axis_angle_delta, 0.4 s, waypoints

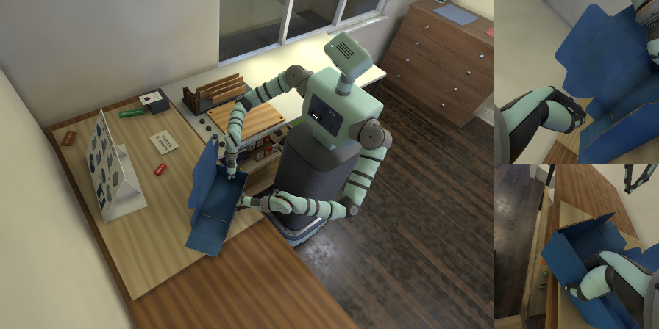R 491 -134 851, -16 -18 -97, 65 72 -24, 4, tips 15 31 104, 17 48 105, 3 46 104. L 611 83 959, 34 -32 -88, -65 60 -47, 0, tips 13 -40 102, 19 -46 106, 3 -39 104. Base. Camera 1027 531 2050, -42 -45 -79, -80 60 9

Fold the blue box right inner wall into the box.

right position: 2.6 -2.4 0.1; rotation: 0.00 -0.01 1.00 17.2; gripper: 0.0; thumb: 0.1 2.0 -0.9; index: -0.1 -1.6 -0.7; middle: 0.1 -0.4 -0.2
left position: 0.3 0.0 0.0; rotation: 0.07 -0.20 0.98 2.0; thumb: -0.1 -0.1 0.1; index: 0.0 0.2 -0.1; middle: 0.0 -0.1 0.0
base: 0.0 0.0 0.0
